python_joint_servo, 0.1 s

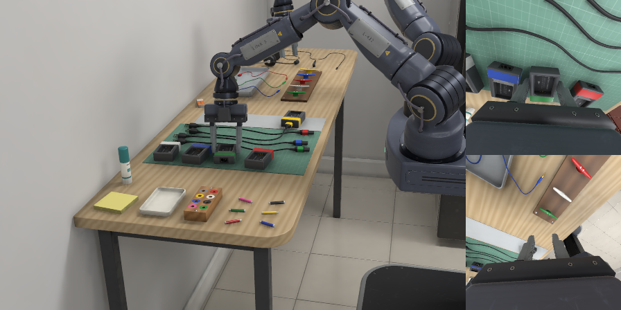R joints 35 43 47 64 -37 94 -121, 522 -326 960, -16 21 -96, -79 -62 0, 36. L joints -32 67 -49 66 10 63 100, 592 186 826, -4 26 -97, -99 -17 0, 54. Torso joints 457. Base. Camera 117 1669 1484, 27 -88 -40, -96 -28 -4
right.servo_j([0.617, 0.745, 0.815, 1.124, -0.640, 1.646, -2.105])
right.gripper.move(0.036)
left.servo_j([-0.554, 1.168, -0.853, 1.161, 0.183, 1.106, 1.743])
left.gripper.move(0.054)
torso.move(0.457)
base.move(0.000, 0.000, 0.000)

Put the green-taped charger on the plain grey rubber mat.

left.servo_j([-0.552, 1.171, -0.852, 1.156, 0.183, 1.110, 1.742])
left.gripper.move(0.045)
